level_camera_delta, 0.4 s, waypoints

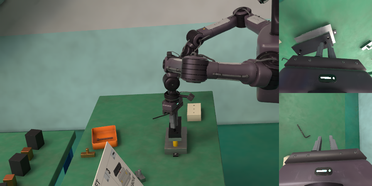R 80 895 2144, -54 81 23, 0 -28 96, 26. L 68 922 1699, 0 100 0, -51 0 -86, 15. Base. Camera 1053, -4 41 91, 100 9 0

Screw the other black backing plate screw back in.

R500501500 L500516500500490500500 B500500500
